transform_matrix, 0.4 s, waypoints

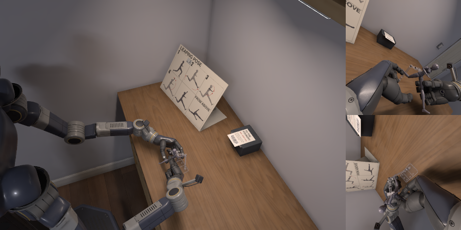R 568 -157 114, 17 98 7, 39 0 -92, 0, tips 16 34 124, 19 54 126, 6 45 63, -10 43 56, -22 42 51. L 597 -137 77, -21 -96 -20, -98 21 2, 40, tips 15 -9 125, 15 -84 125, 6 -43 74, -10 -40 66, -22 -39 59. Base. Camera 262 -690 1093, 34 58 -74, 86 -52 -1
right matrix: 0.907 0.386 0.168 0.568 -0.181 -0.003 0.983 -0.157 0.380 -0.922 0.067 0.114; gripper: 0.000; thumb: 0.016 0.034 0.124; index: 0.019 0.054 0.126; middle: 0.006 0.045 0.063; ring: -0.010 0.043 0.056; little: -0.022 0.042 0.051
left matrix: -0.024 -0.978 -0.209 0.597 -0.199 0.210 -0.957 -0.137 0.980 0.018 -0.199 0.077; gripper: 0.040; thumb: 0.015 -0.009 0.125; index: 0.015 -0.084 0.125; middle: 0.006 -0.043 0.074; ring: -0.010 -0.040 0.066; little: -0.022 -0.039 0.059
base: 0.000 0.000 0.000

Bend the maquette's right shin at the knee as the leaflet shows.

right matrix: 0.907 0.386 0.168 0.568 -0.181 -0.003 0.983 -0.156 0.380 -0.922 0.067 0.114; thumb: 0.019 0.048 0.119; index: 0.019 0.039 0.119; little: -0.021 0.041 0.051
left matrix: -0.025 -0.978 -0.208 0.595 -0.199 0.208 -0.958 -0.138 0.980 0.018 -0.200 0.095; index: 0.015 -0.083 0.125; little: -0.021 -0.038 0.059
